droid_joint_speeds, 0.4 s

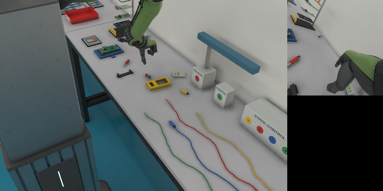R joints -62 82 99 -51 132, 238 -611 884, -1 -17 -98, 45 -88 15, 40, tips 16 8 125, 15 84 126, 6 44 74, -10 40 66. Torso joints 817. Base. Camera -787 46 1635, 66 -40 -64, -52 -85 0

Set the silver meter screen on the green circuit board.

[-0.02, 0.05, -0.81, 1.09, -0.41, 0.60, 0.000, -0.005, 0.000, 0.000, 0.007, 0.000, 0.000, 0.000, 0.000, 0.000, 0.000, 0.000, 0.000, 0.000, 0.000, 0.000]
